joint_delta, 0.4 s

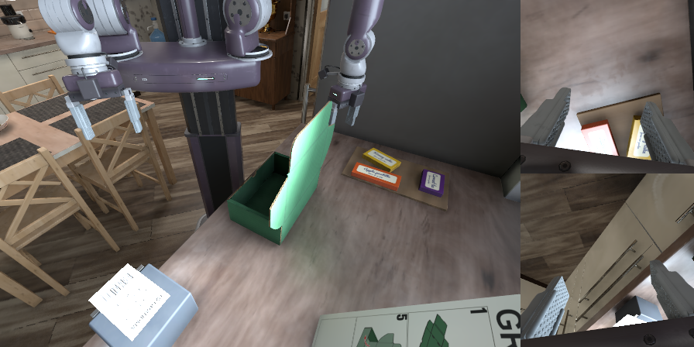R joints -14 6 25 135 12 2 -13, 324 -118 214, 20 6 -98, -25 97 0, 94. L joints 71 47 -5 137 -8 2 -32, 152 463 120, -1 -1 -100, -52 86 0, 81. Torso joints 954. Base. Camera 803 224 497, -75 -1 -66, 0 100 -2

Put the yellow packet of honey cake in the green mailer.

R500495506497503502497500 L517524473418582587426497 B500500500
